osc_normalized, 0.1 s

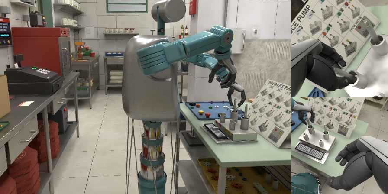R 258 -323 334, -35 43 -83, 94 13 -33, 40, tips 15 19 125, 21 74 125, 4 74 125. L 460 -4 156, 0 0 -100, -98 22 0, 24, tips 15 -27 124, 24 -66 125, 6 -66 125. Base. Camera -53 -1414 529, 1 97 -23, 100 -1 0

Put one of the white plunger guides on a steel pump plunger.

[0.000, 0.000, 0.000, 0.000, 0.000, 0.000, 0.16, 0.000, 0.000, 0.000, 0.000, 0.000, 0.000, 0.000, 0.000, 0.000, -0.001, 0.001, 0.066, 0.000, 0.000, 0.000, 0.34, 0.000, 0.034, 0.000, 0.000, -0.036, 0.000, 0.000, -0.037, 0.000, 0.000, 0.000, 0.000]
